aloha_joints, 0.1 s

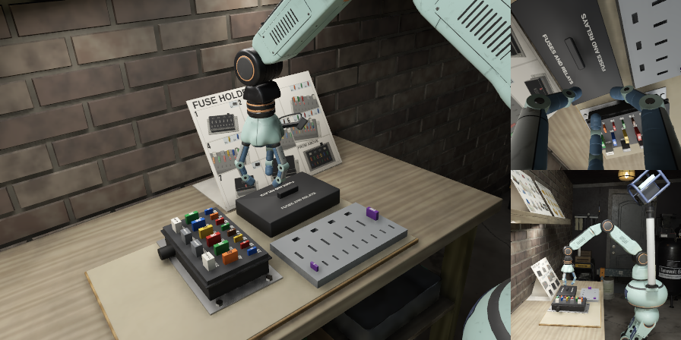R joints -16 39 86 -2 50 -118, 541 154 133, 0 0 -100, -71 70 0, 49, tips 0 -33 147, 28 16 146, -28 16 147. Torso joints 306. Base. Camera -175 546 555, 80 -41 -44, -48 -87 -6
[-0.274, 0.674, 1.498, -0.034, 0.877, -2.066, 0.34, 0.000, -0.033, 0.147, 0.028, 0.016, 0.146, -0.028, 0.016, 0.147, 0.306, 0.000, 0.000, 0.000]

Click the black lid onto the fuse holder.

[-0.216, 0.667, 1.519, -0.026, 0.860, -1.840, 0.35, 0.000, -0.032, 0.147, 0.028, 0.016, 0.146, -0.028, 0.016, 0.147, 0.306, 0.000, 0.000, 0.000]
